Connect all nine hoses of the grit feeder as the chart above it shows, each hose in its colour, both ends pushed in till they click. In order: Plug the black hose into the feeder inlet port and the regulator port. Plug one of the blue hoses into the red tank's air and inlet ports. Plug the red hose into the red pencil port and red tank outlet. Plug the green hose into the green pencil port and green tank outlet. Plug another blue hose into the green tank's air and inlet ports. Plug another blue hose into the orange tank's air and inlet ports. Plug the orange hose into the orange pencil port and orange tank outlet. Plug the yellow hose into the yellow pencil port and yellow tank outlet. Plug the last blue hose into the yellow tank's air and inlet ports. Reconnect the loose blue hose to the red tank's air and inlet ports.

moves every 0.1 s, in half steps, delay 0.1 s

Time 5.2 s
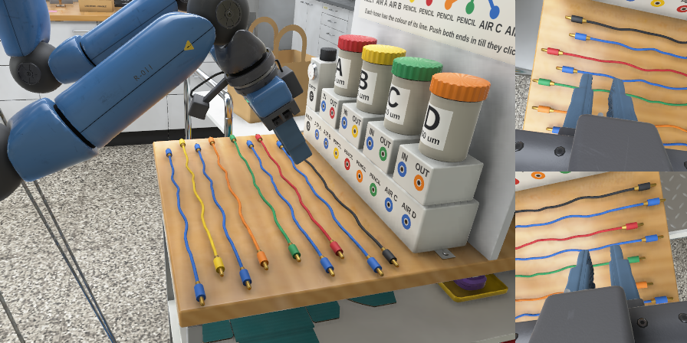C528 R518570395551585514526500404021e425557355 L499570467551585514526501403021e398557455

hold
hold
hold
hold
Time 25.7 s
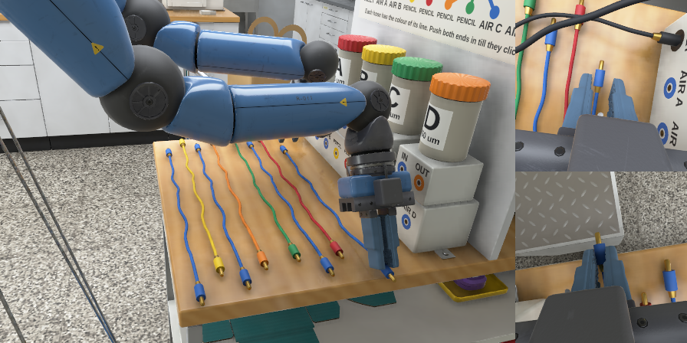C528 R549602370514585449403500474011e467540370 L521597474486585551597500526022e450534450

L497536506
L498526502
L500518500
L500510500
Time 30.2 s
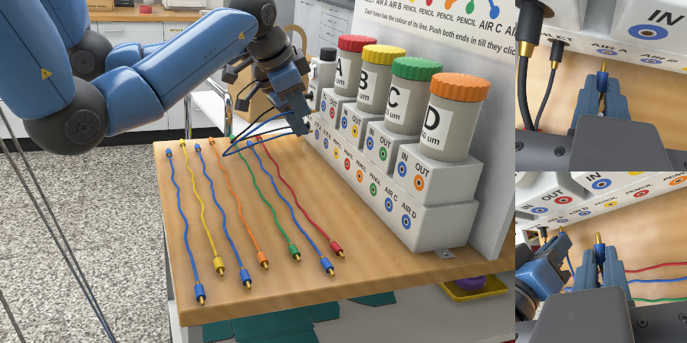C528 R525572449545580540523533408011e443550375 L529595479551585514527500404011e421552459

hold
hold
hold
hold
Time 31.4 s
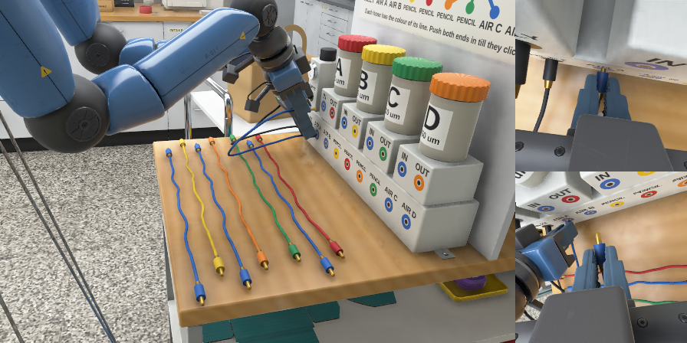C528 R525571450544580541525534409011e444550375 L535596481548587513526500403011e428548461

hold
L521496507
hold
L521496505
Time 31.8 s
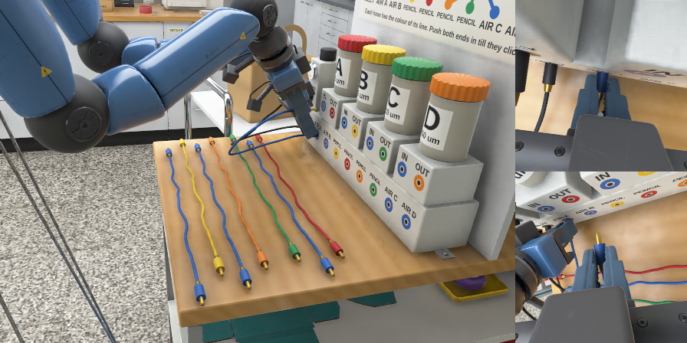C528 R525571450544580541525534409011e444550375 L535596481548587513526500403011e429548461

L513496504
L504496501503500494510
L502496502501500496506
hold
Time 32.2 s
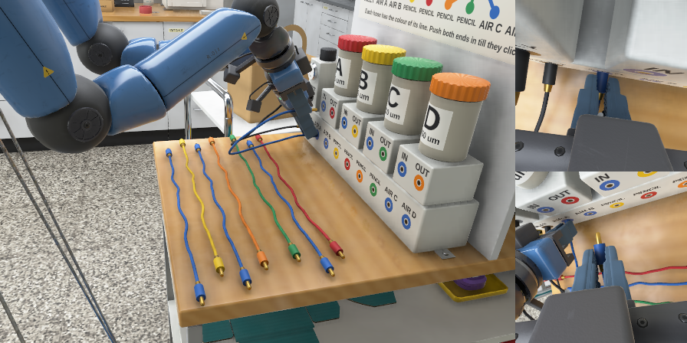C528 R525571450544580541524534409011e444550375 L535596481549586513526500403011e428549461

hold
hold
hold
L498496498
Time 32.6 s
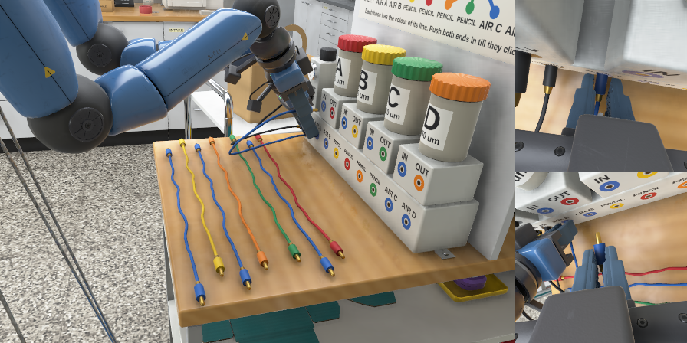C528 R526571450544580541524534409011e444550375 L536596481550586513526500403017e428549461

L485486494502500498500
L469472492501500496500
L454450488500496498500
L444434485500494500500
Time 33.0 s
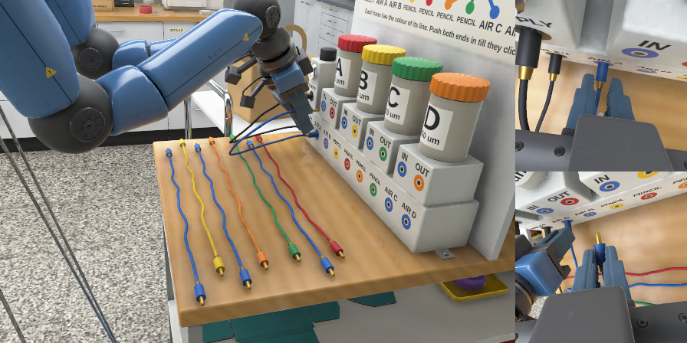C528 R526572450544580541524534409011e444550375 L531591480551585514526500404017e423551460

L436434489500494500500
R500500502 L429444498500492500500
R498502516 L421464511500488500500
R495506535 L410482522500486502500
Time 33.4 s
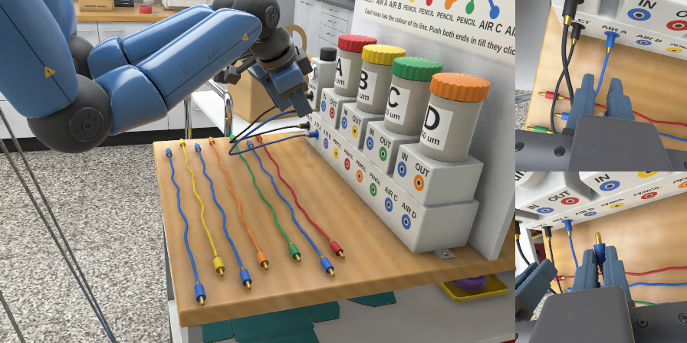C528 R526572450544580541524534409011e444550375 L518579478551584516531500405017e413554458

R494510557 L405490529500486502500
R492512572 L403492531500484500500
R494512575 L405492529500486500500
R499514569 L413494526500488502500
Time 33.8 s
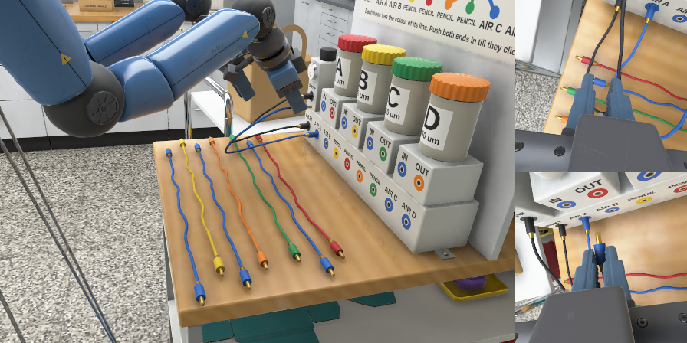C528 R524574464544580541524533409011e446547381 L495575484549584522542500409017e397557456

R515514550 L432496519500490502500
R529514532 L456498514500492502500
R532510516 L479498507
R527504508
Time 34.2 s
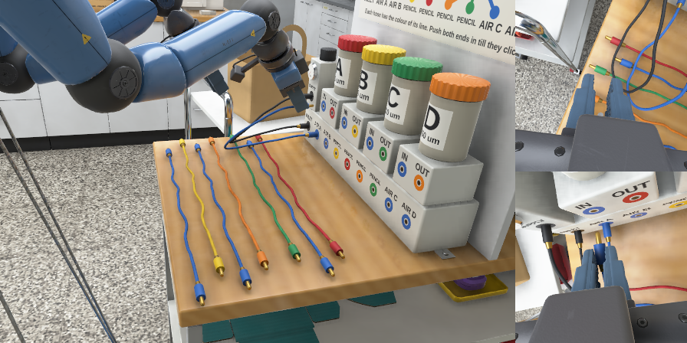C528 R528577474544580541524533409011e450542390 L482574488546585525548500412017e385557454

R515500504 L500500500
R504498501
hold
hold
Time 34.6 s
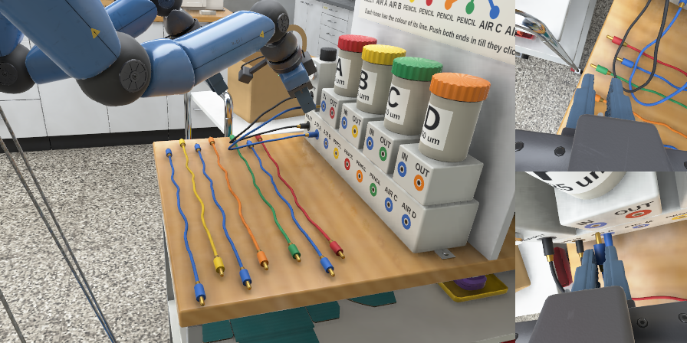C528 R531578475544580541524534409011e453540391 L482574488546585525548500412017e385557454

hold
R508500501500500502500
R517500504
R523498507 L500500500
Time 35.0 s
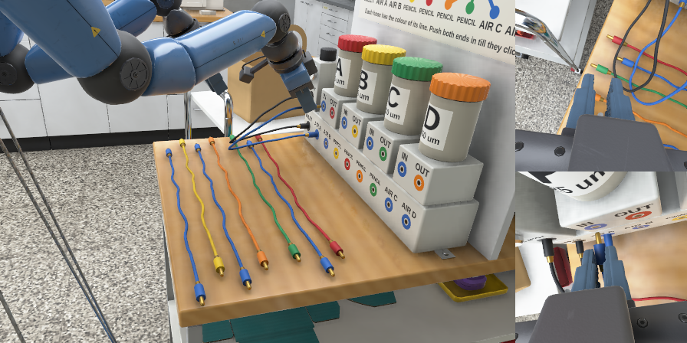C528 R532578475543580541524534409011e453539392 L482574488546585525548500412017e385557454

R525496507
R529494506
R531494508
R529494508
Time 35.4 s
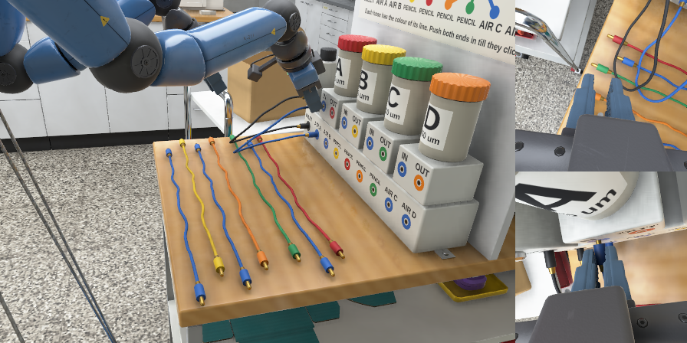C528 R535578476541581541524533409011e457536394 L481574488546585526548500412017e385557454

L506504501500500500500
hold
L504502501
hold
R512496502
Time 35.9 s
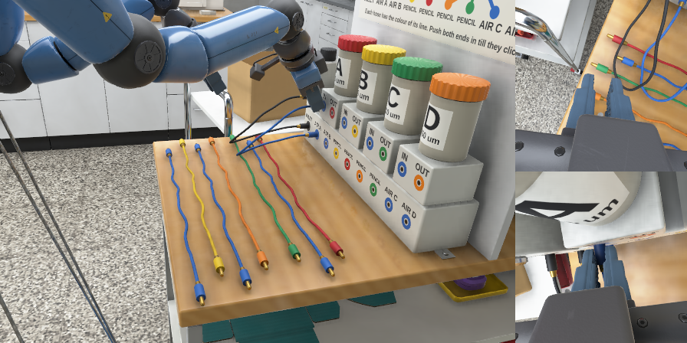C528 R536578477541581541524533409011e458535395 L481574488547585526548500412017e384557453

R504496499501502496510
R502494500501502496506
hold
hold
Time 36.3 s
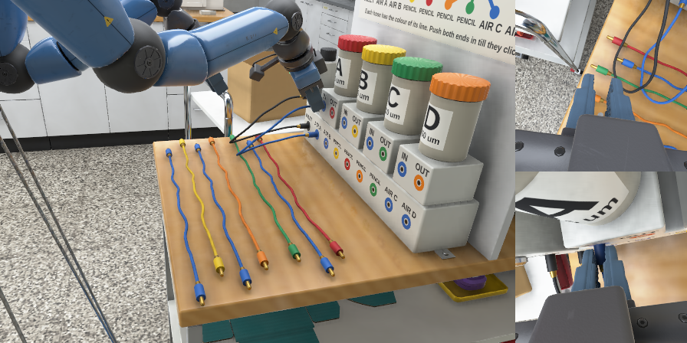C528 R537577477543581541524534409018e457536394 L482574488546585525548500412017e385557454

R496498499
R481490495
R466480488498506498500
R456478476496518499500
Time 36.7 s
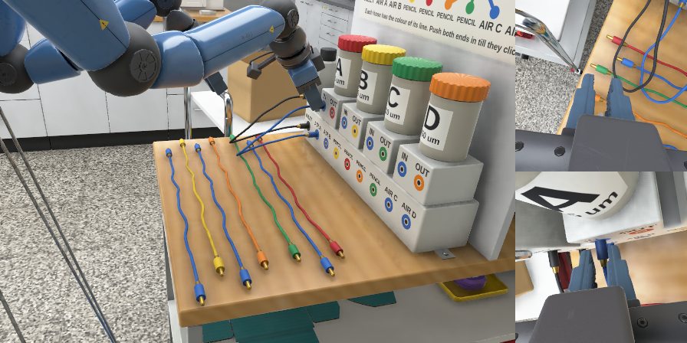C528 R534575476544580541524533409017e456537393 L482574488546585526548500412017e385557453

R454482462494528499504
R471494447492534501500
R489506435492536503500
R502514429492536503500
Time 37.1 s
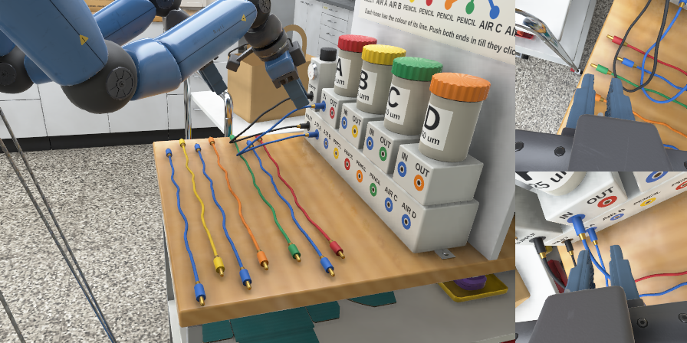C528 R526573466551582527503529404021e449542390 L482574488546585526548500412017e385557453

R510520426492536503500 L504500499500498500504
R512520424493536505500 L509502495500492500500
R510520424493536505500 L517504490500484500500
R508518426492536503500 L526504486500476500500
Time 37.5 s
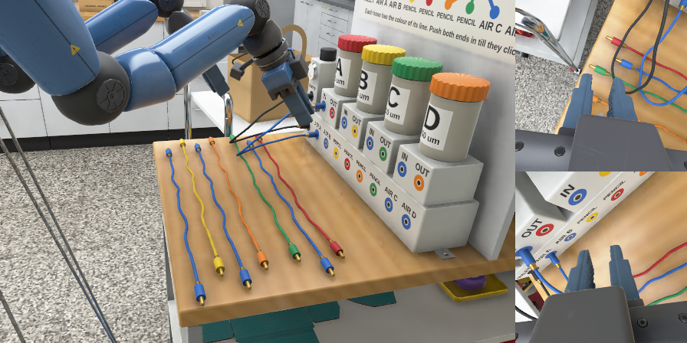C528 R528577450553584508476524406021e447545386 L483575487545585528552500415021e385558454

R508518424492536503500 L536504481500470500500
R508520424493536505500 L537506477500466500500
R508520424493536505500 L539506476500466500500
R508518426493536505500 L539506476500466500500
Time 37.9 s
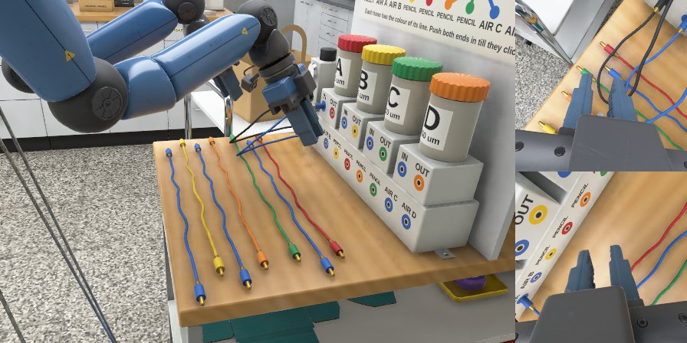C528 R530581435551586491453519414021e447546383 L490576484539585536568500427021e394557455

R506518426491536505500 L539504475500464500500
R506518426491534505500 L539504475500464500500
R506518426492534503500 L537506475500466500500
R504516427492536503500 L537506475500466500500
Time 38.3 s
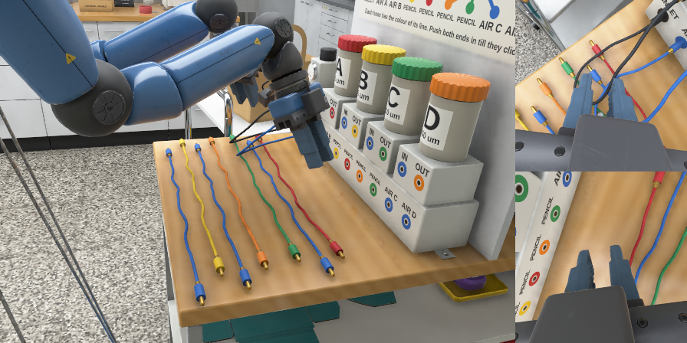C528 R532585416541586471429511431021e449547380 L500577478526585547587500451021e408556454

R504516427493536505500 L537506475500466500500
R504518429493536505500 L535508477500466500500
R504520429493534505500 L530514482500466498500
R505524433495534505500 L521524489500466498500
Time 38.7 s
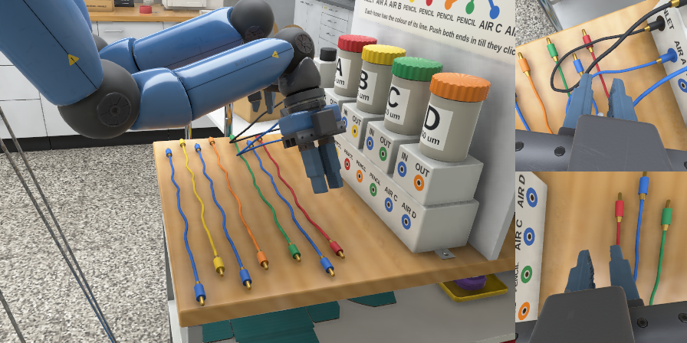C528 R533590400528586457412505453021e452546378 L508579472513584552597500476021e422551451

R504528441497532505500 L510536497498466500500
R504524455497524505500 L504542499498466500500
R504518469499516504500 L504542501500464500500
R502510486498508502500 L506540501500466500500
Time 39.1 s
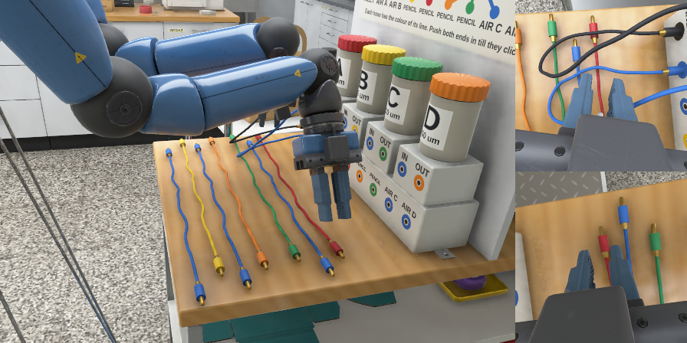C528 R534595388515585449404500472021e457545376 L510588471498585553600500503021e431547450

L504538501500470498500
L502530500500476498500
L502518498498484500500
R498498500 L500508500
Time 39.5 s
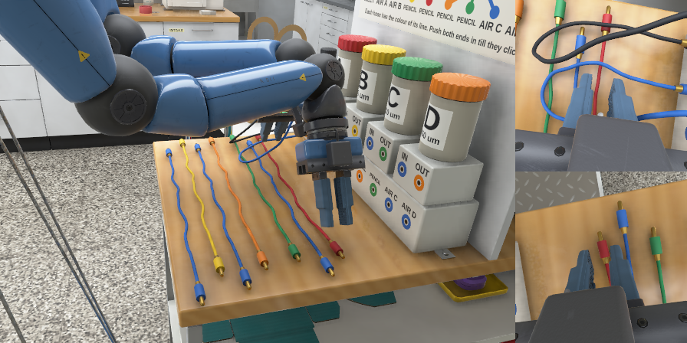C528 R534596387513585449403500474021e458544376 L511595472487584552597500525021e439543449

L500502500
L500500500500500498500
hold
R500502498 L500500500500500500500
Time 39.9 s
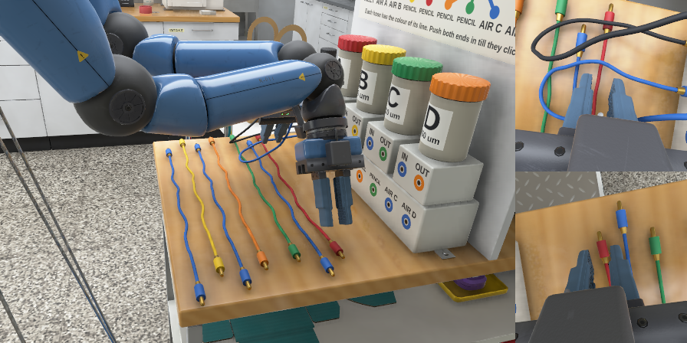C528 R534596387513585449403500474021e458544376 L511596472487585551597499526021e440542450

R501518494502494500500
R502534488502488498500
R501536490500490498500
R499528496500496500500
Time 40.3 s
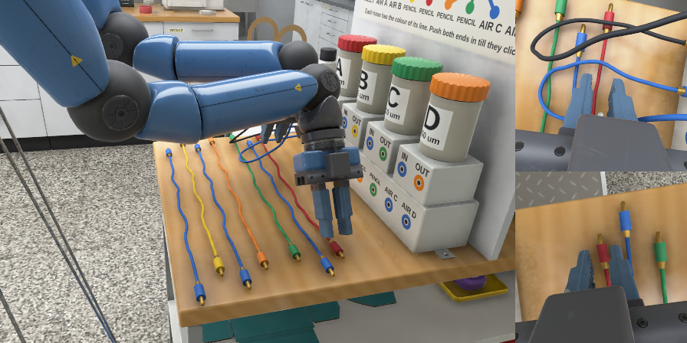C528 R534601385517585450405500469021e456545374 L511596472486585551597500526021e440542450

R500518500
R500510502
R500504502
hold
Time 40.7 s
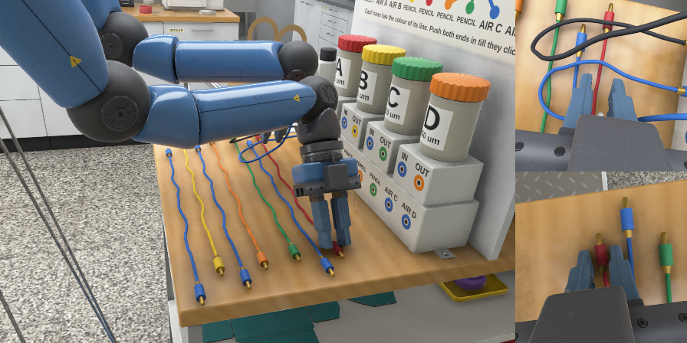C528 R534605385517585450405500468021e456545374 L511596472486585551597500526021e440542450

R500502500500500500479
hold
hold
L500500500
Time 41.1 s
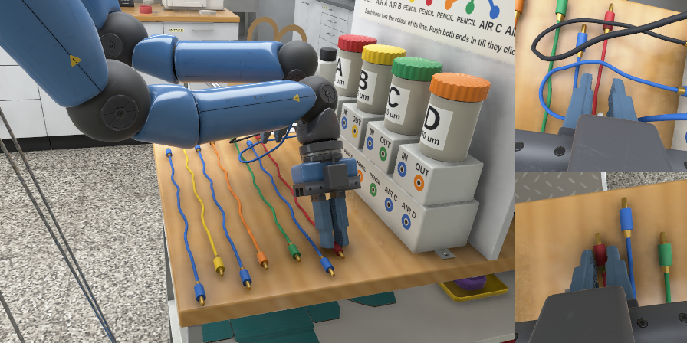C528 R534605385517585450405500468012e456545374 L511596472487585551597500526021e440542450

hold
hold
hold
R503492490
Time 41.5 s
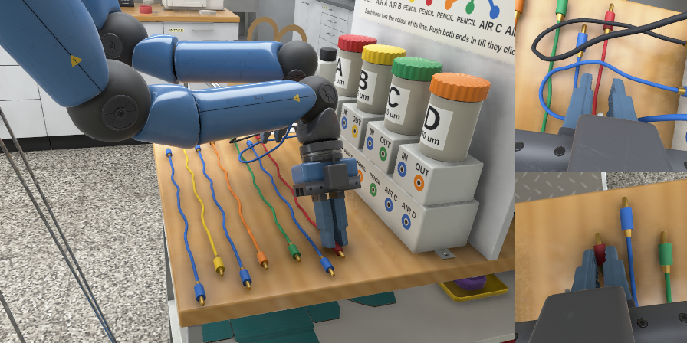C528 R534605385517585450405500468011e456545374 L511596472486585551597500526021e440542450

R507482477
R511484462
R511494450
R513498446
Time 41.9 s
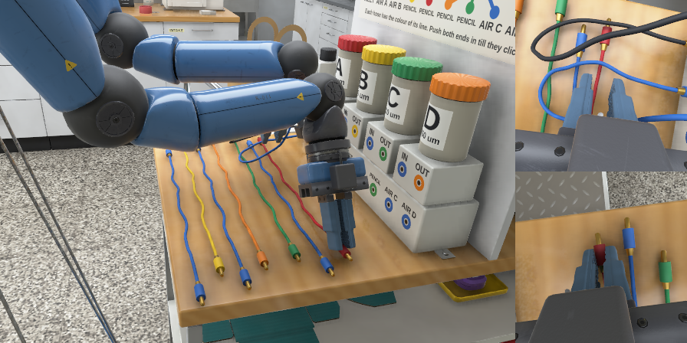C528 R536602379517585450405500468011e456546372 L511596472486585551597500526021e440542450

R513498446
R512498454
R510498466
R506498483
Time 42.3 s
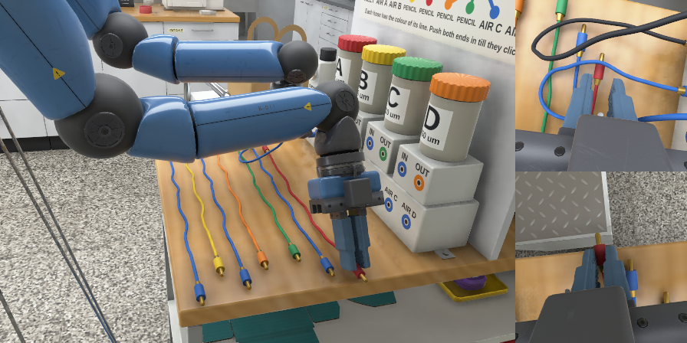C528 R539602368517585450405500468011e455547367 L511596472486585551597500526021e440542450

hold
hold
hold
hold
L499518504500502500500
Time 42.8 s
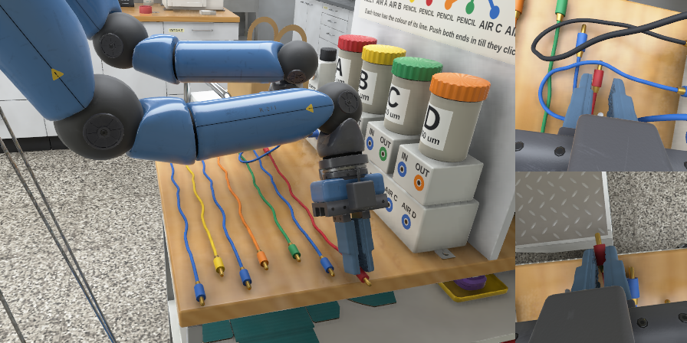C528 R539602367517585450405500468011e455548366 L511596472486585551597500526021e440542450

L497538508
L497538508
L499528504
L500518500
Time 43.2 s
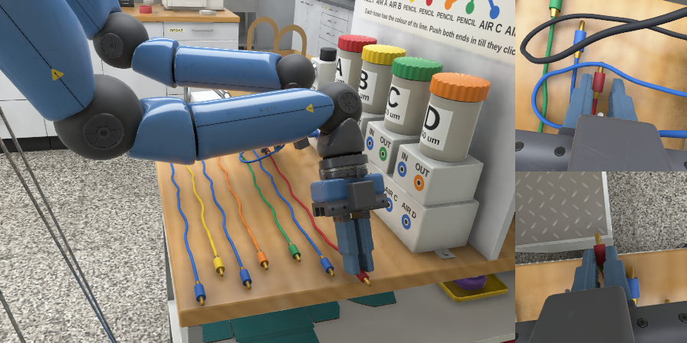C528 R539602367517585450405500468011e455548366 L511603473487585552597500525021e440542450

L500510498
hold
hold
L498502500500502500479
hold
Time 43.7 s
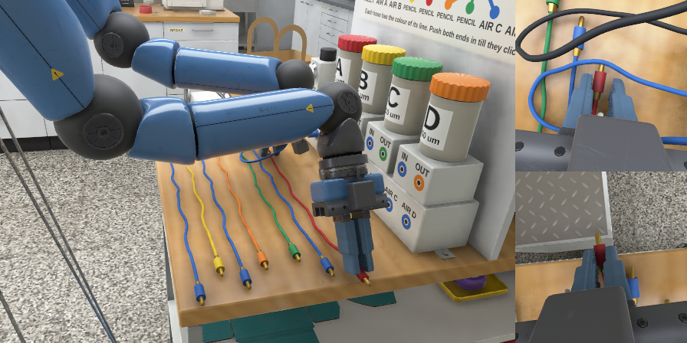C528 R539602367517585450405500468011e455548366 L511605473487585552597500525021e440542450

hold
L502502502500500500500
R500500500
hold
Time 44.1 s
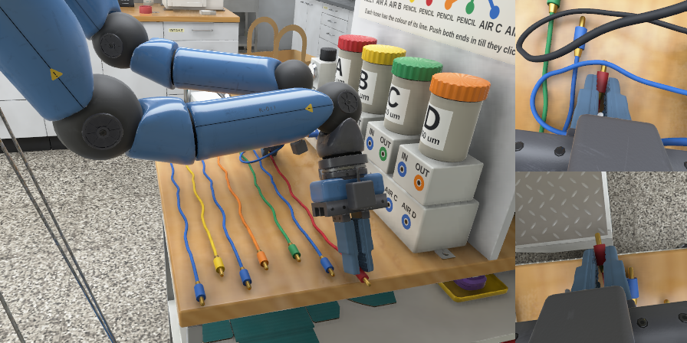C528 R539602367517585450405500468011e455548366 L511605473487585552597500524011e440542450

hold
hold
R500494500 L500496502
R500482500e498482500 L500484502e500482500
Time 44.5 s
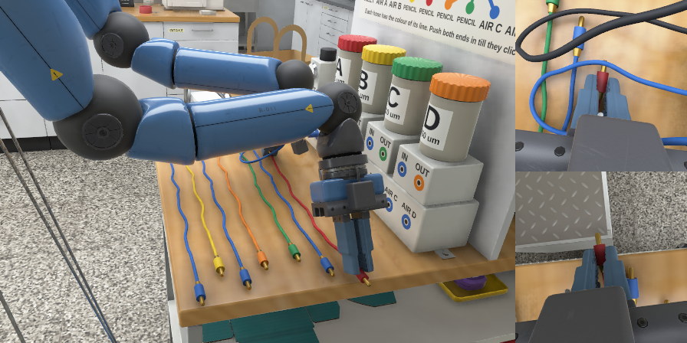C528 R539602367517585450405500468011e455548366 L511605473487585552597500524011e440542450

R500466500e500464500 L500466500e500464500
R500454500e500458500 L500454500e500456500
R498452500e498460500 L498450500e500460500
R498456500e498460500 L498454500e500460500
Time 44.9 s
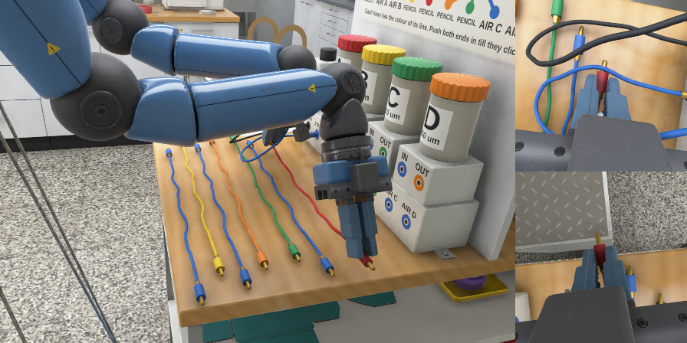C528 R539595367517585450405500468011e455542366 L511598473487585552597500524011e440536450

R500468500e500460500 L500468500e502458500
R500486500e500476500 L500486500e502474500
hold
hold
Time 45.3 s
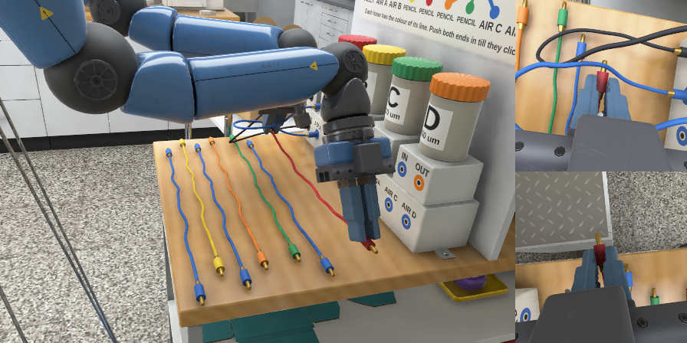C528 R539588367517585450405500468011e455534366 L511591473487585552597500525011e440528450

hold
hold
R486496498500492498500 L494494497500506500500
R469494496502482498500 L485492494500512498500
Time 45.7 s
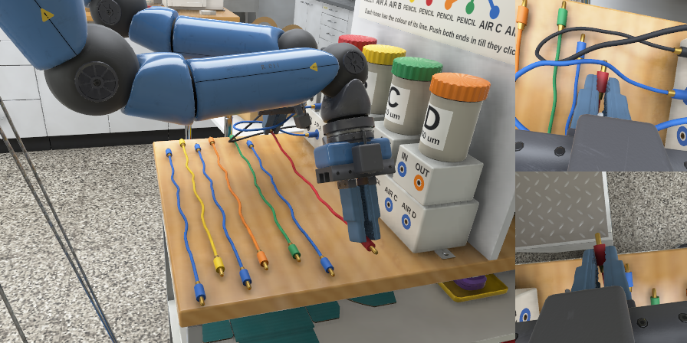C528 R539588367517585450405500468011e455534366 L511591473487585552597500525011e440528450

R451492497502474498500 L476488489500518498500
R439490496502468498500 L470484486500524498500
R433490495501464496500 L466482485500528498500
R433490495501464496500 L466482486500528498500
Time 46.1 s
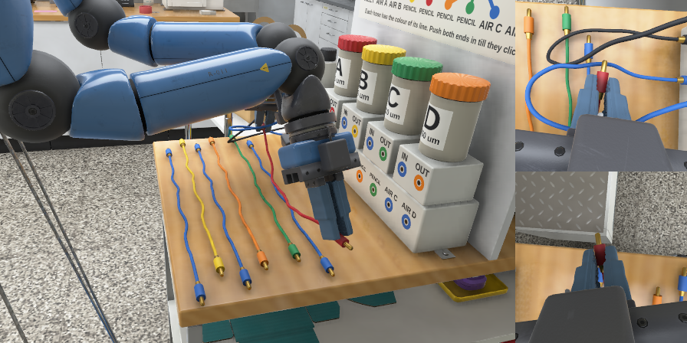C528 R528587366529585457415503448011e440540361 L506588470497585552600499508011e430534450

R433492495502464498500 L468482486500528498500
R437492498502464498500 L468484484500530498500
R449490511502464498500 L466484485502530498500
R464488529502466498500 L466482485501530496500
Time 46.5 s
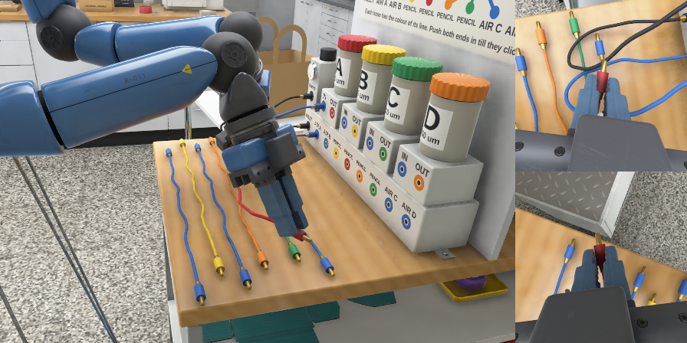C528 R515585366541585467430506429011e419544352 L499585467509585551599497488011e415540450

R485486554502468498500 L465482483499528496500
R506482576502468498500 L465484483498528498500
R525480592504470499500 L468484484500530500500
R532480603504470499500 L463486483500530500500
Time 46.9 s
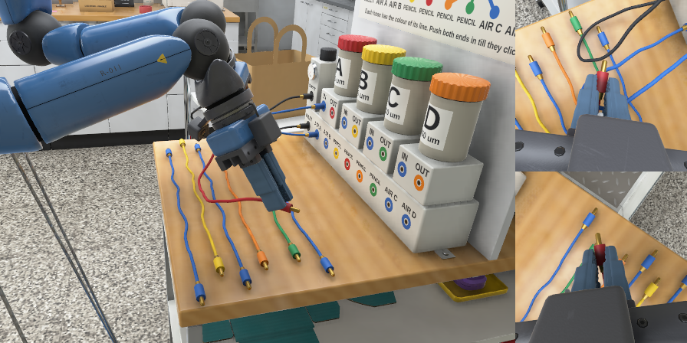C528 R512581380550584481453508412011e414544349 L491580463525584547593493464011e401543452

R532478605504470499500 L461486479498530502500
R528476603504470499500 L471478480498530498500
R528476603504470499500 L490480485500530498500
R532478605504470497500 L511484492500530498500
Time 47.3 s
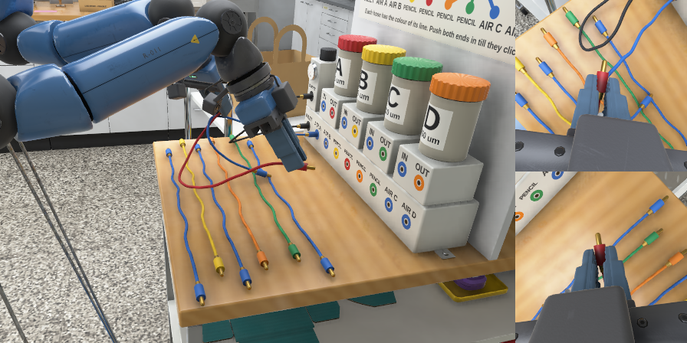C528 R519576403553585495475510404011e425543357 L485577460536585540582492443011e389544455

R535480606504470499500 L534484497498528498500
R538480604504472499500 L548484499498528498500
R545486591504474499500 L557484502498530498500
R548494574504476499500 L559484502498530498500
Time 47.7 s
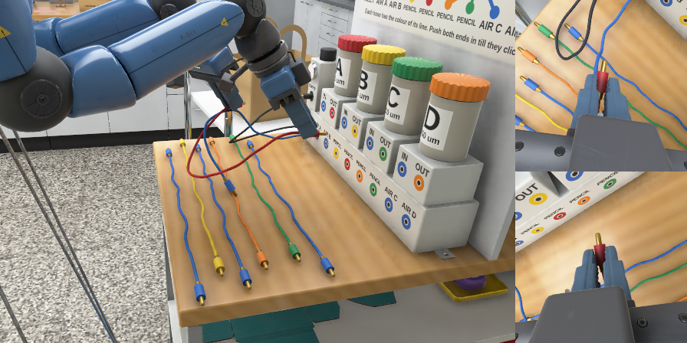C528 R526572423554584507494512401011e436540367 L491573459544584531569491428011e390544455

R554506555504478499500 L561486502498530498500
R553522537502480500500 L561490502498530498500
R535546521502482500500 L565496503497530496500
R514568512502484500500 L566500507498528498500
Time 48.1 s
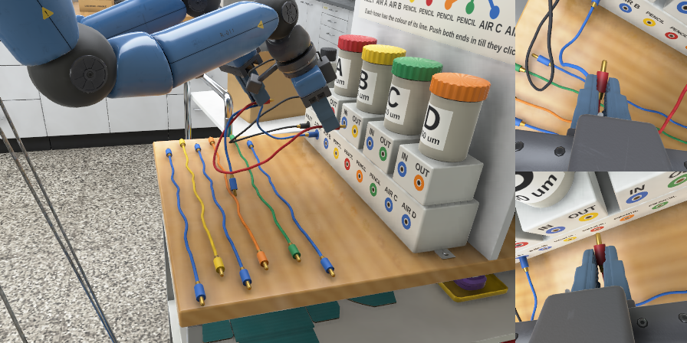C528 R537574437552584517511514402011e447535376 L505571459550584519550489414011e399543454

R501580508502486500500 L562500508498526498500
R499578506502486502500 L555500507498524498500
R501564506502488502500 L541500505498518498500
R505544505502492500500 L527500502498512498500
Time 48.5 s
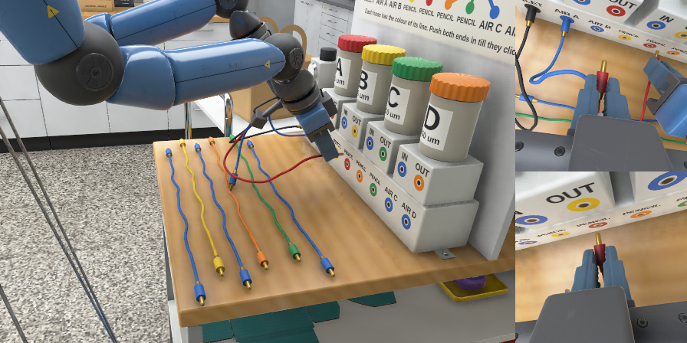C528 R539592440548584525524515404011e448535376 L520571461554584505530487406011e410542455

R502522502 L512500500
R500506498 L502498500500502500500
hold
hold
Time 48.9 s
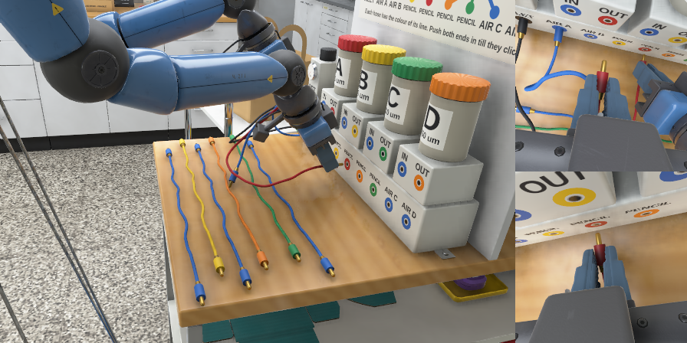C528 R540596441548584527526516405011e450534376 L523571461555584503526486404011e413541456

L500500500
hold
R506500503
R515500506498500502500
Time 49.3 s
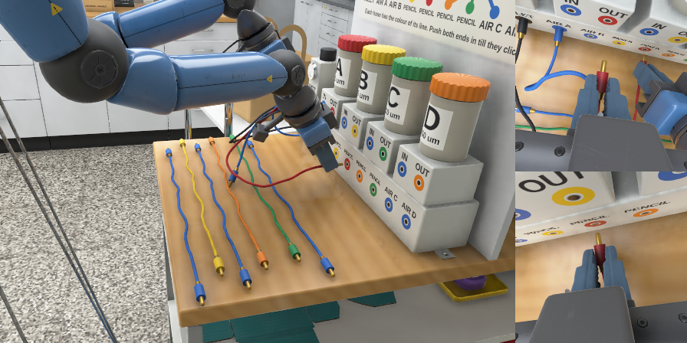C528 R540596441548584527526516405011e450534376 L523571461555584503526486404011e413541456

R523498507
R525496507
R527496506
R533494508
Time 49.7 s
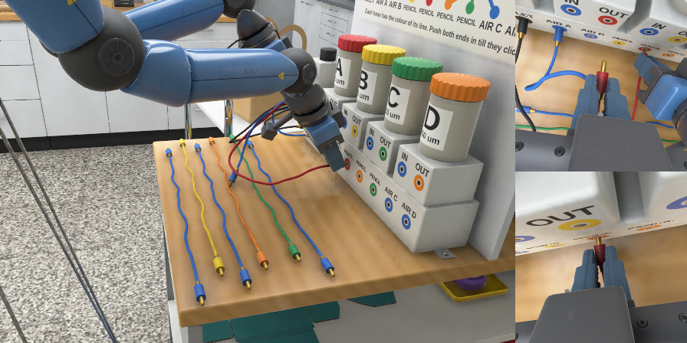C528 R544596442546585526526515405011e454531379 L523571461555584503526486404011e413541456

R531494508
hold
hold
hold
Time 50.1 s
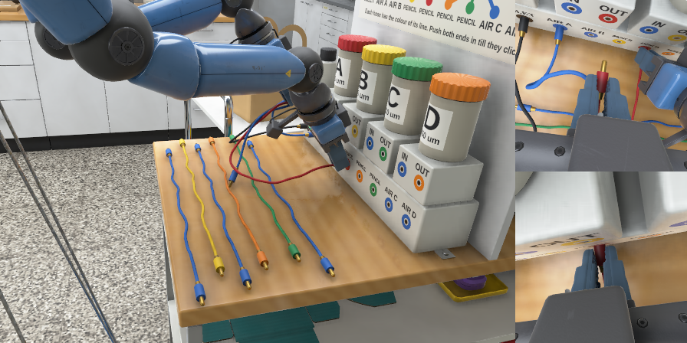C528 R546596442545586526526515405011e458528381 L522571461555584503526486404011e413541456

R510494503
R502494500503500495510
R500494500501500496506
hold
